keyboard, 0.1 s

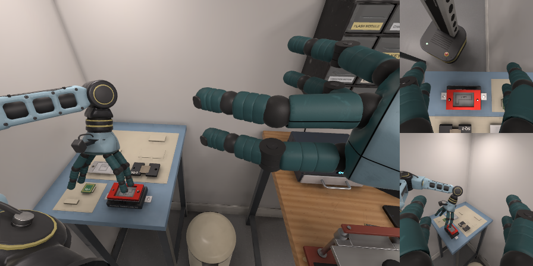R 59 83 166, -68 10 73, 72 -10 69, 112, tips 19 -66 131, 19 66 131, -19 66 131, -19 -66 131. L -249 416 302, -4 85 -52, -100 0 7, 112, tips 19 67 131, 19 -66 131, -19 -66 131, -19 67 131. Base. Camera 582, 0 64 77, 100 0 0

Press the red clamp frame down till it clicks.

L> x1
